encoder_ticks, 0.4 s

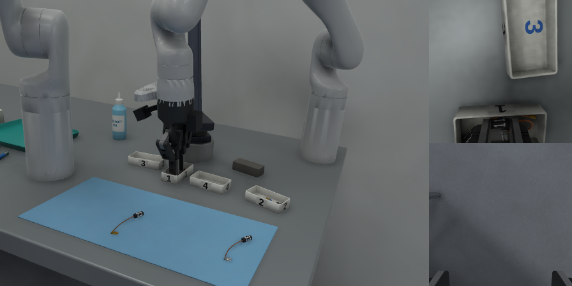R joints -11 30 30 86 -15 68 -137, 486 -569 221, 0 0 -100, 0 -100 0, 85. L joints 75 40 -5 109 0 37 51, 122 -72 36, -8 7 -99, -76 64 11, 17. Camera 867 -252 344, -89 32 -32, 31 95 7
1927,2390,2386,3026,1872,2823,487,85,2897,2501,1986,3283,2046,2466,2632,17

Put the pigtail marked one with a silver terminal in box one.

1927,2390,2386,3026,1872,2823,487,85,2897,2503,1985,3284,2047,2463,2632,32
